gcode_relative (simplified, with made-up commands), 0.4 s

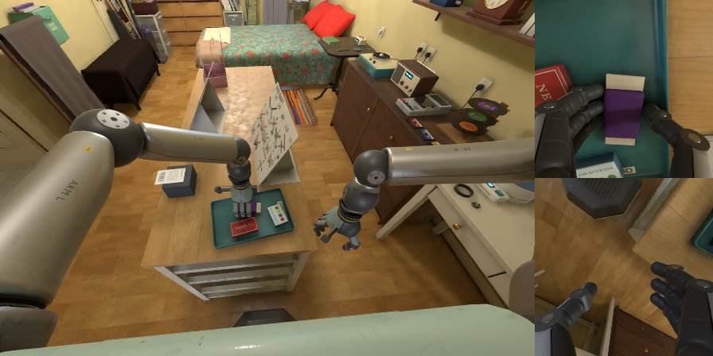R 371 -242 915, -1 0 -100, 76 65 0, 69, tips 0 -44 145, 23 42 147, 0 43 147, -23 42 147. L 558 51 842, 1 1 -100, 100 -9 1, 51, tips 0 35 145, 23 -34 146, 0 -34 146, -23 -35 147. Base. Head -5 50. Camera 129 -7 1532, 63 -5 -77, -8 -100 0

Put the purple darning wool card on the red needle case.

T1 G91 G1 X0.0 Y0.0 Z0.0 A0.0 B0.0 C0.0 S69.4
T2 G91 G1 X0.0 Y0.0 Z0.0 A0.0 B0.0 C0.0 S32.2
T2 M100 (thumb) 0.0 -3.3 -0.7
T2 M100 (index) 0.0 2.7 0.1
T2 M100 (middle) 0.0 2.0 0.2
T2 M100 (ring) 0.0 2.3 0.1
